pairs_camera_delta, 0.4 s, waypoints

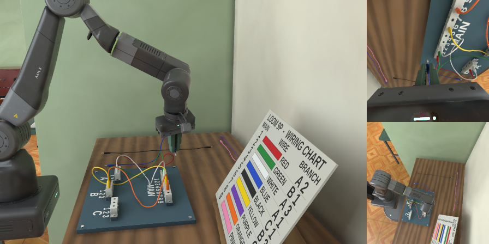R -28 79 1073, -4 79 62, -90 24 -36, 7. Base. Camera 479, -1 -97 -25

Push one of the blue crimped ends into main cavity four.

position x=-28 y=+38 z=-33 rotation rx=+20.1 ry=+9.0 rz=+13.1 grip=-7 | base forward=+0 left=+0 turn_left=+0.0
